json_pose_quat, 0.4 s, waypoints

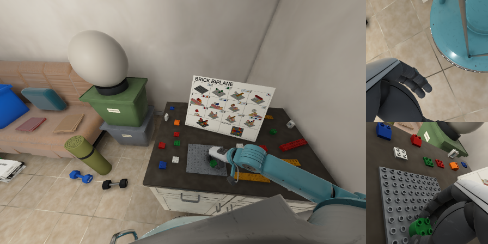R 319 -224 940, 0 0 -100, 91 41 0, 26, tips 15 26 124, 21 67 125, 4 67 125. L -75 280 557, -69 6 -72, -73 -3 69, 52, tips 15 -13 124, 21 -80 125, 4 -80 125. Base. Head -14 47. Camera 108 -20 1500, 66 -17 -73, -25 -97 0
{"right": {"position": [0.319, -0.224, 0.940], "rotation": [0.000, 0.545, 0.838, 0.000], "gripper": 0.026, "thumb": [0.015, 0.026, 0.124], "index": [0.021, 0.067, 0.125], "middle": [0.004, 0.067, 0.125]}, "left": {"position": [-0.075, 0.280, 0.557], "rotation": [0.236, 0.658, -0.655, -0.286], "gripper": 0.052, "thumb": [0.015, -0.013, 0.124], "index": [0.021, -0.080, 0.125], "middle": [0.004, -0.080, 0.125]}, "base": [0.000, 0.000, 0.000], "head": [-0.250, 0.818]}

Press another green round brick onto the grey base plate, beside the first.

{"right": {"position": [0.323, -0.223, 0.959], "rotation": [-0.001, 0.545, 0.838, 0.000], "gripper": 0.033, "thumb": [0.015, 0.022, 0.124], "index": [0.021, 0.071, 0.125], "middle": [0.004, 0.070, 0.125]}, "left": {"middle": [0.004, -0.081, 0.125]}}
